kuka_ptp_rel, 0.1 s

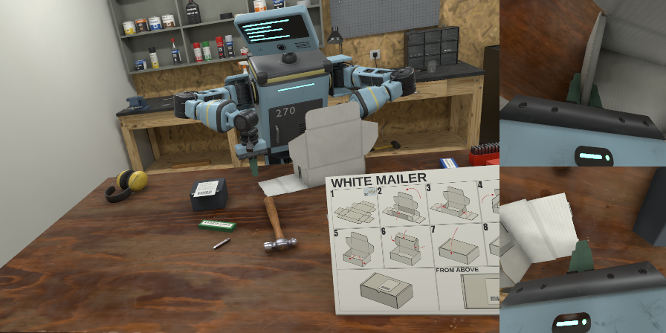R joints 124 52 -109 102 -83 80 -137, 495 -292 72, -1 1 -100, 7 -100 -1, 0. L joints 109 32 -104 120 -131 81 -81, 487 113 26, 52 3 -85, 7 -100 1, 9. Torso joints 453. Base. Camera 1824 -467 633, -92 11 -37, 18 97 -15

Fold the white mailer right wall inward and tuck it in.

R: PTP_REL {A1 -1.51, A2 -0.72, A3 -0.30, A4 -1.10, A5 -0.93, A6 -1.21, A7 0.25}
R: GRIP(0.5)
L: PTP_REL {A1 0.02, A2 0.03, A3 0.00, A4 0.18, A5 -0.04, A6 0.10, A7 0.11}
L: GRIP(7.0)
